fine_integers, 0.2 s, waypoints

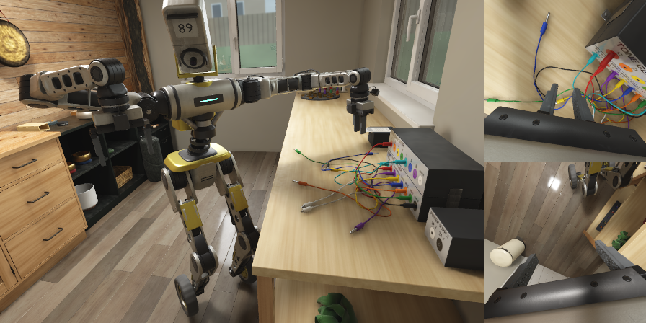R 314 -344 260, 0 0 -100, 0 100 0, 110. L 383 523 163, 5 9 -99, 95 -33 1, 28. Base. Camera 1064 -433 507, -80 47 -38, 53 85 -6
31428,-34373,25988,-19,-31412,1,11000,38291,52254,16318,-25157,-17943,-1395,2836,0,0,0

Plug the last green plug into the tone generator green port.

31412,-34371,26001,-19,-31418,3,11000,32368,50443,15624,-21878,-22468,-239,2836,2,-1,-1
